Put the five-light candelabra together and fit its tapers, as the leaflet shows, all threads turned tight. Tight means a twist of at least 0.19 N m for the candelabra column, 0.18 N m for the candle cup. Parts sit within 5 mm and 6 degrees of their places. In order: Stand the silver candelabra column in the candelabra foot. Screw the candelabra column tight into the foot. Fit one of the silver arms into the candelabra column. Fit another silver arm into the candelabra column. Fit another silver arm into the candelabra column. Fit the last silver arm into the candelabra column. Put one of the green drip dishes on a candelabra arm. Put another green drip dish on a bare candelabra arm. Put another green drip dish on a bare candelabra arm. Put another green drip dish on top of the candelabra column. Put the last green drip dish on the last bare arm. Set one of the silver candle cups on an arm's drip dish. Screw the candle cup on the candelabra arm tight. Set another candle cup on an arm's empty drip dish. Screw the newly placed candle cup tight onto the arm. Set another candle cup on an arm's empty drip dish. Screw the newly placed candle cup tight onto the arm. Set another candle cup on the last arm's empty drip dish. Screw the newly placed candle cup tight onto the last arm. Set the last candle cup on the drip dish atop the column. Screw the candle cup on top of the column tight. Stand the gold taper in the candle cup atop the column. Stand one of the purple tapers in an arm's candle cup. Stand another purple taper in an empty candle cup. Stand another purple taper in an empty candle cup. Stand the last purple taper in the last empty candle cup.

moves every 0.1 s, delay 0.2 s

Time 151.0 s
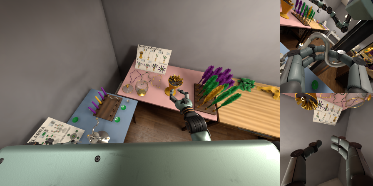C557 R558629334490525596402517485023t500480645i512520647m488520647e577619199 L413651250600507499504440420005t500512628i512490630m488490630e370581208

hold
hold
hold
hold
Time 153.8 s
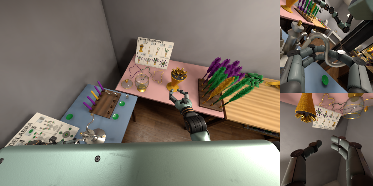C557 R558629334490525596402517485023t500480645i512520647m488520647e577620199 L413655254600507500505439421005t500512628i512490630m488490630e375589208

hold
hold
hold
L501500500
hold
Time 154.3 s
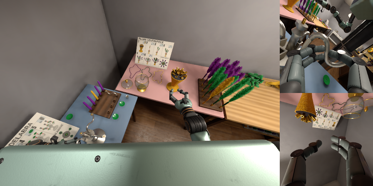C557 R558629334490525596402517485023t500480645i512520647m488520647e577620199 L413657255600508501506439421005t500512628i512490630m488490630e376591208

L501499500
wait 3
L501500500
L501502500
L501503500
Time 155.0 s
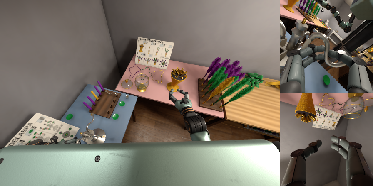C557 R558629334490525596402517485023t500480645i512520647m488520647e577620199 L413657255600508501506439421005t500512628i512490630m488490630e376591208

L501503500500499500500
L501502500
L501501500
L501501500
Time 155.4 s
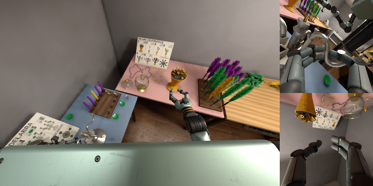C557 R558629334490525596402517485023t500480645i512520647m488520647e577620199 L413659255600508502506439421005t500512628i512490630m488490630e377593208

hold
L501501500
L501501500
L501501500i500511495m500513492
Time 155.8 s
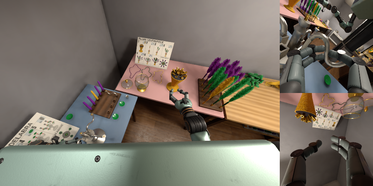C557 R558629334490525596402517485023t500480645i512520647m488520647e577620199 L413659255600508502506439421005t500512628i512490630m488490630e378593208

L501501500
L501501500
L500501499
L500501499
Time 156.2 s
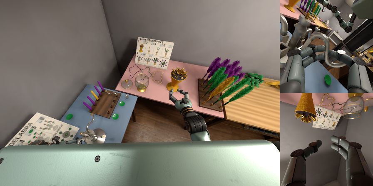C557 R558629334490525596402517485023t500480645i512520647m488520647e577620199 L413660255600508502506439421005t500512628i512490630m488490630e378595208

L501502500
L501503500
L501503500
L501502500
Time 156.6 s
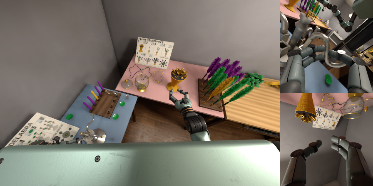C557 R558629334490525596402517485023t500480645i512520647m488520647e577620199 L413661255600508502506439421005t500512628i512490631m488490630e379596209

L501502500
L501502500
L501502500
hold
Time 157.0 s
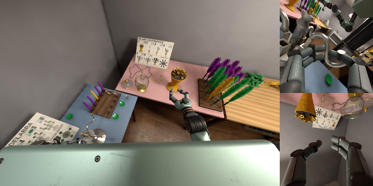C557 R558629334490525596402517485023t500480645i512520647m488520647e577620199 L413663255600508502506439421005t500512628i512490631m488490630e380597209

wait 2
Lt500494497i500506497m500507497
Lt500499500i500501500m500501500
Lt500501500i500499500m500499500
Lt500502499i500497499m500497499
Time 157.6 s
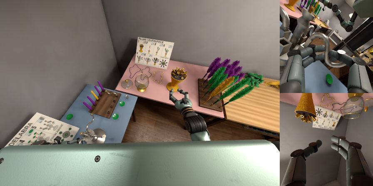C557 R558629334490525596402517485023t500480645i512520647m488520647e577620199 L413663255600508502506439421006t500513629i512490631m488490630e381598209

Lt500504499i500496499m500497499
Lt500505500i500494499m500495499
Lt500503500m500495500
L500500499i500498500
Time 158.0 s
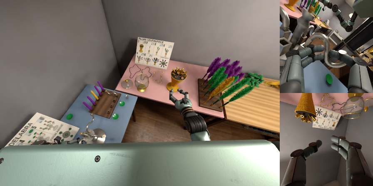C557 R558629334490525596402517485023t500480645i512520647m488520647e577620199 L413663255600508502506439421012t500515629i512487630m488487630e381598209

Lt500500501i500498501m500499501
L501500500t500500501
hold
Li500498501
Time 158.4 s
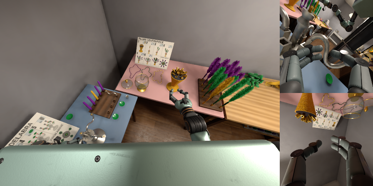C557 R558629334490525596402517485023t500480645i512520647m488520647e577620199 L413663255600508502507439421018t500518629i512484630m488483631e381598209

hold
Li500497502
hold
L497499500
L490499500
L484498500
L480497500i500501499
L481492499
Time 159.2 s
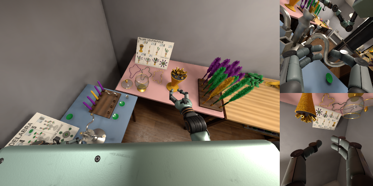C557 R558629334490525596402517485023t500480645i512520647m488520647e577620199 L410663255600508502507439421019t500518630i512482632m488483631e380598211

L485485498
L487481498
L484483500
L485488501
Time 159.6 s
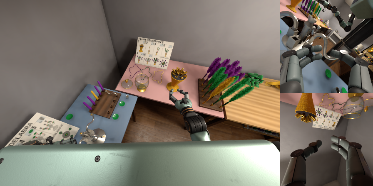C557 R558629334490525596402517485023t500480645i512520647m488520647e577620199 L403660254600508502507439421019t500518630i512482631m488483631e378596212

L492494500
L499498500
hold
hold
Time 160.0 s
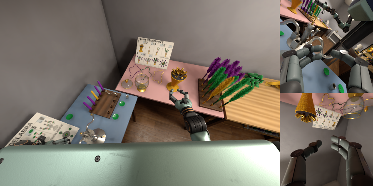C557 R558629334490525596403517485023t500480645i512520647m488520647e577620199 L397655254600508502507439421019t500518630i512482631m488483631e374591213

Lt500502502i500498502m500498502
Lt500513511i500487511m500486511
Lt500532517i500466517m500465517
Lt500546514i500456514m500456514
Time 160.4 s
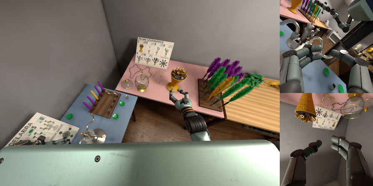C557 R558629334490525596402517485023t500480645i512520647m488520647e577620199 L397655254600508502506439421021t500520631i512481632m488482632e374591214

Lt500541505i500462505m500462505
Lt500526499
Lt500512498i500487498m500487498
Lt500505499
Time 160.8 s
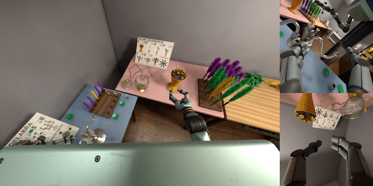C557 R558629334490525596402517485023t500480645i512520647m488520647e577620199 L397655254600508502506439421114t500567647i512436648m488436649e375591214

hold
L501501503494502503500t500491500i500509500m500509500
L502504508483505508500t500488500i500512500m500511500
L502507514477510516500t500489499i500511499m500510499
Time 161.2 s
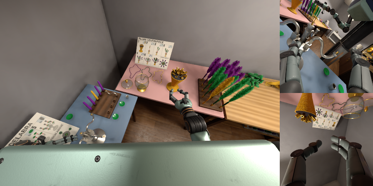C557 R558629334490525596402517485023t500480645i512520647m488520647e577620199 L397656255600509501507437423126t500573646i512429647m488429647e374591214

L502509519479517523500t500492499i500510499m500509499
L501510520484521528500t500494499i500511499m500510499
L500508517491522529500t500494500i500512500m500511500
L499506515496523529500t500494500i500513500m500512500
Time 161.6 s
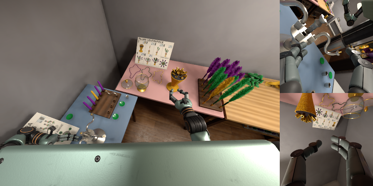C557 R558629334490525596402517486023t500480645i512520647m488520647e577620199 L398659260593530479512421441101t500560646i512442647m488442647e372590219

L499505512499522529500t500493500i500513500m500513500
L498505510502520530500t500492500i500512500m500512500
L496504508504519531500t500492500i500512500m500512500
L494503506506517531500t500491500i500512500m500512500
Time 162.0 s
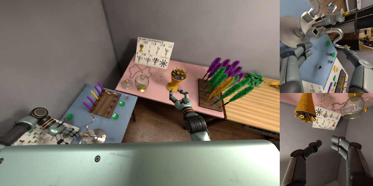C557 R558629334490525596402517486023t500480645i512520647m488520647e577620199 L396663265561562451527425439079t500553646i512458646m488456646e371590224

L493502505509515532500t500491500i500512500m500512500
L492501504512512531500t500491500i500512500m500512500
L492500502515510529500t500489500i500510500m500512500
L491499502517509527500t500488500i500505500m500505500
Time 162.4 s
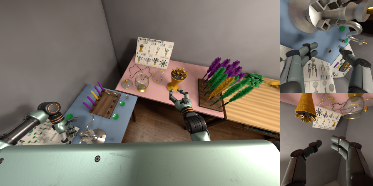C557 R558629334490525596402517486023t500480645i512520647m488520647e577620199 L391665268509587451541452423051t500541646i512473646m488472647e370589224

L492497501517508525500t500488500i500504500m500505500
L493496501516504523500t500488500i500502500
L493495500516500521500t500497499i500503499m500504499
L493494500518497519500t500491497i500508498m500509498
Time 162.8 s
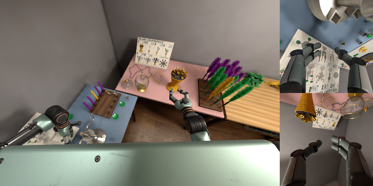C557 R558629334490525596402517486023t500480645i512520647m488520647e577620199 L387665270475592471544484411033t500528646i512479646m488478647e369585220

L494493500519494518500t500498500i500501500m500501500
L494491499520490517500t500492498i500504499m500504499
L494489499522487516500t500500501i500496501m500496501
L494487499525484515500t500500501
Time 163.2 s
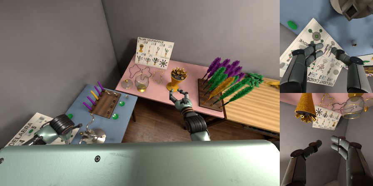C557 R558629334490525596402517485023t500480645i512520647m488520647e577620199 L384663271451587492549520415021t500521644i512484646m488484646e372587212

L494485499529481514500
L495485500530479512500
L497488500529478509500
L499493500522482505500
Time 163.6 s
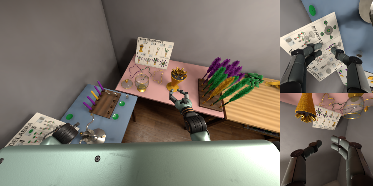C557 R558629334490525596402517485023t500480645i512520647m488520647e577620199 L381657271434575508559558444023t500521645i512481646m488481646e380592201

L499497500511491502500
L499499500503498501500
hold
hold
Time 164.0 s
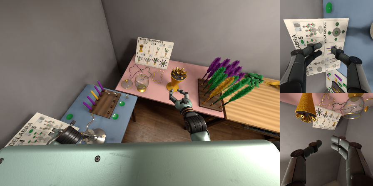C557 R558629334490525596402517485023t500480645i512520647m488520647e576620199 L380654271428568512564573474023t500521645i512480646m488480646e389598194

R501498500 L501497500
R501492500e501492500 L501491500e500493500
R501484500e500483500 L501484500e501485500
R500477500e500478500 L500477500e498478501
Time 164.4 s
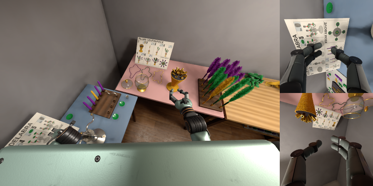C557 R558628334490525596402517485023t500480645i512520647m488520647e577620199 L380654271427568512563573474023t500521645i512480646m488480646e389597194

R500473499e502478500 L500472500e491473505
R500474500e502479500 L500474500e494475503
R501477500e501478500 L500477500e499478501
R501479500e500479500 L501479500e501479500
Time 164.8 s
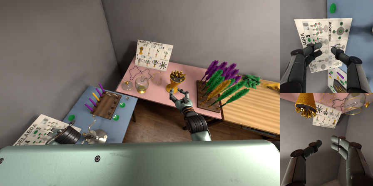C557 R558627334490525596402517485023t500480645i512520647m488520647e577621200 L380652271427568513563573474023t500521645i512480646m488480646e388597195

R501478499e500478500 L501478500e500479500
R501480500e499479500 L501479499e501480499
R500484500e497479499 L500484499e508485496
R500491500e497485499 L500491500e509492496
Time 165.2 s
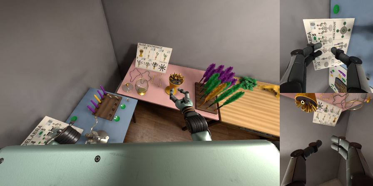C557 R558627334490525596402517485023t500480645i512520647m488520647e578621200 L380653271427568512563573474023t500521645i512480646m488480646e387597195

hold
hold
hold
hold
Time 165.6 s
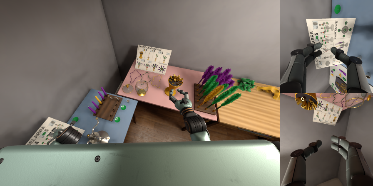C557 R558629334490525596402517485023t500480645i512520647m488520647e577620199 L380655271427568512563573474023t500521645i512480646m488480646e390598194

hold
B499493500
B497480501
B495464501
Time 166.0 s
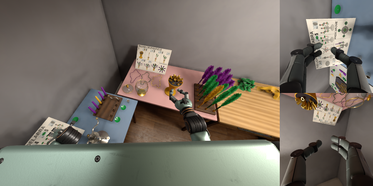C557 R558629334490525596402517485023t500480645i512520647m488520647e577620199 L380654271427568512563573474023t500521645i512480646m488480646e390598194

B493452501
B492447501
B492449502
B494460501
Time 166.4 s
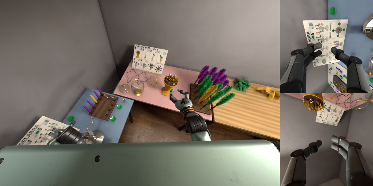C557 R560629334490525596403517486023t500480645i512520647m488520647e577619199 L381655271428568512564572474023t500521645i512480646m488480646e390598194

B496474501
hold
hold
hold
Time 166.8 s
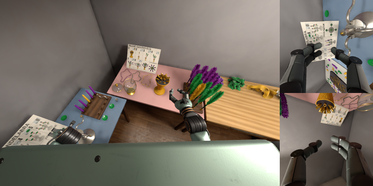C557 R557629334489525596402516485023t500480645i512520647m488520647e572620200 L378654271427567512563573474023t500521645i512480646m488480646e385598195

hold
hold
hold
hold
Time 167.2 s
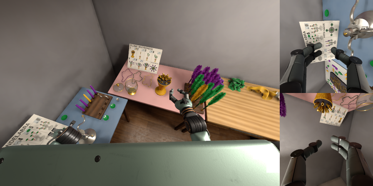C557 R559629334490525596403517486023t500480645i512520647m488520647e578620199 L380655271428568512564573474023t500521645i512480646m488480646e391598194

hold
hold
hold
L508507495506495499500
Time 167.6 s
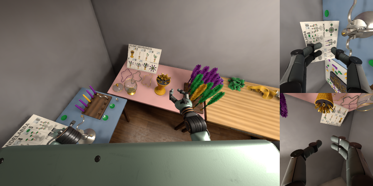C557 R558629334490525596402517485023t500480645i512520647m488520647e577620199 L380654271427568512563573474023t500521645i512480646m488480646e389598194

L518515490511490498500
L526519486512489498500
L527520486510491499500
L521521489506495500500
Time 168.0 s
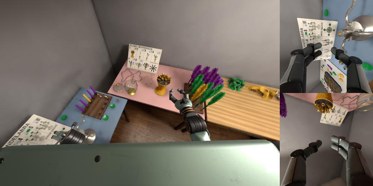C557 R558629334490525596402517486023t500480645i512520647m488520647e577620199 L386660268428568512567573490023t500521645i512480646m488480646e409606185

L514521493503498500500
L507516496
L503510498
L501505498
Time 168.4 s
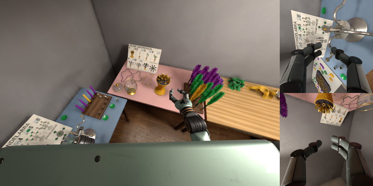C557 R558629334490525596402517486023t500480645i512520647m488520647e576620200 L392667265427567513568574497023t500521645i512480646m488480646e427609181

hold
hold
hold
hold
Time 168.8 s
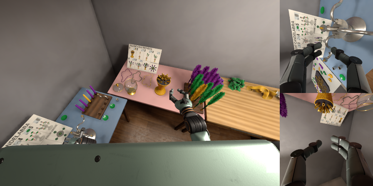C557 R558629334490525596402517486023t500480645i512520647m488520647e577620199 L393669264427567513568574497023t500521645i512480646m488480646e431609180

hold
hold
L500500500
L499500501
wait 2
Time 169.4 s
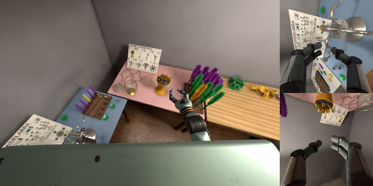C557 R558629334490525596402517485023t500480645i512520647m488520647e577620199 L393670264427567513568574497023t500521645i512480646m488480646e431609180

hold
L493508501
L486515503500500501500
L483517503
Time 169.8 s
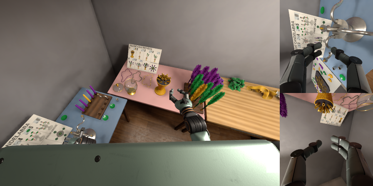C557 R558629334490525596402517485023t500480645i512520647m488520647e577620199 L392670264427567513568574497023t500521645i512480646m488480646e431609180

L485514503
L488511502
L490509502
L492507501
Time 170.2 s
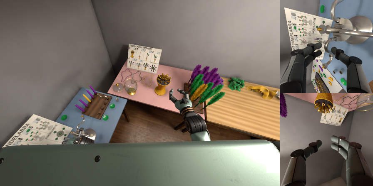C557 R558629334490525596402517485023t500480645i512520647m488520647e577620199 L385677265427567513567574497023t500521645i512480646m488480646e421610184

L494505501
L496503501
L498502501
hold
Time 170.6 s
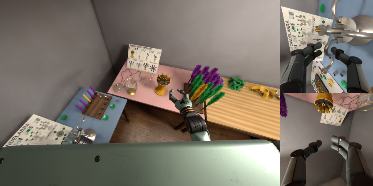C557 R558629334490525596402517485023t500480645i512520647m488520647e577620199 L383679266427567513567574497023t500521645i512480646m488480646e417610185

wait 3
Lt500496500i500503500m500504500
Lt500495500i500504500
Li500504500m500505500
Lt500495500i500504500m500505500
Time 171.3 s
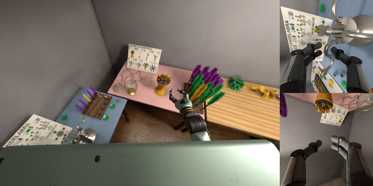C557 R558629334490525596402517485023t500480645i512520647m488520647e577620199 L382680266427567513567574497022t500520645i512481646m488481646e417610186

Lt500495500i500504500m500505500
Lt500495500i500504500m500505500
Lt500495500i500504500m500505500
Lt500501500i500504500m500500499
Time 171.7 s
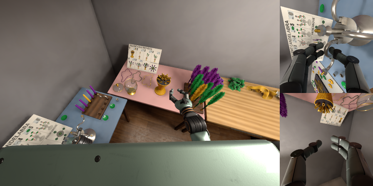C557 R558629334490525596402517485023t500480645i512520647m488520647e577620199 L382680266427567513567574497010t500514645i512486646m488487647e417610186

Li500504500m500500499
Li500502500
L500500499t500489496i500505498m500508498
Lt500482492i500511495m500514495
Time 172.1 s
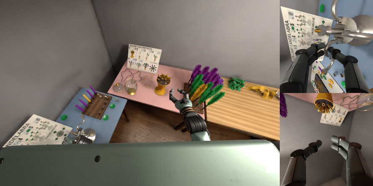C557 R558629334490525596402517485023t500480645i512520647m488520647e577620199 L382680266427567513567574497008t500513646i512489647m488487647e417610186

Lt500484493
Lt500483492i500512494m500514494
Lt500481490i500514493m500516493
Lt500479489i500515492m500517492
Lt500477488i500517492m500519491
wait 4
L501498499
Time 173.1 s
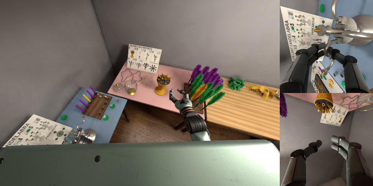C557 R558629334490525596402517485023t500480645i512520647m488520647e577620199 L382680266427567513567574497003t500510645i512491646m488490646e417610186

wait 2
L501493499
L502487499
L502482499
L501481500t500480489i500515493m500516492
L500482501t500484492i500511495m500513494
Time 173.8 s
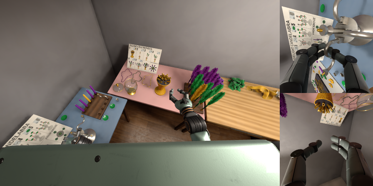C557 R558629334490525596402517485023t500480645i512520647m488520647e577620199 L383678265427567513567574497003t500510645i512491646m488490646e416609185

L499484501498500501500
L498494501495500502500t500482490i500513494m500515493
L499505502494500502500t500479489i500515493m500516492
L500508502495500502500t500477488i500517492m500518492
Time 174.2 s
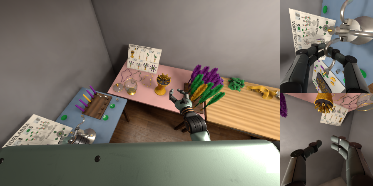C557 R558629334490525596402517485023t500480645i512520647m488520647e577620199 L382670266426567512567574496003t500510645i512490646m488490646e412606185

L500505502496500501500t500478488m500518491
hold
hold
L500500500
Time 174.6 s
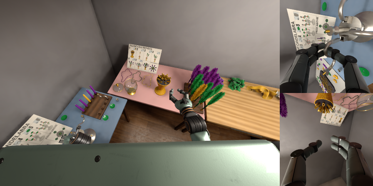C557 R558629334490525596402517485023t500480645i512520647m488520647e577620199 L382673266425566507565575491003t500510645i512490646m488490646e415610187

hold
hold
hold
hold
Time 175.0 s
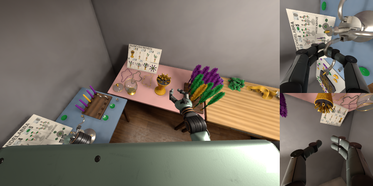C557 R558629334490525596402517485023t500480645i512520647m488520647e577620199 L382673266425566507565575491003t500510645i512490646m488490646e415611187

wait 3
L500503500499502499500
L499505500498504498500
L499504500498504498500
L500502500
L500501500499501500500
